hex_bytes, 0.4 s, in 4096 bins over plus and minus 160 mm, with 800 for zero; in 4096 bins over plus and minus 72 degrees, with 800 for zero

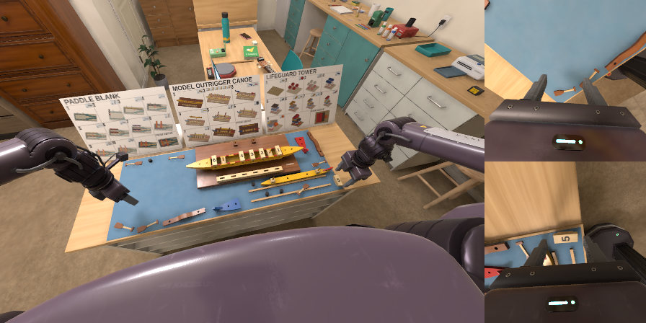R 435 623 326, 0 100 0, 11 0 -99, 68. L -414 556 212, 0 100 1, 83 0 -56, 68. Base. Camera 683, 0 84 54, 100 0 0

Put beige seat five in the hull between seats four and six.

7FF80590F8008008006FE8047FE802800800800624800800800
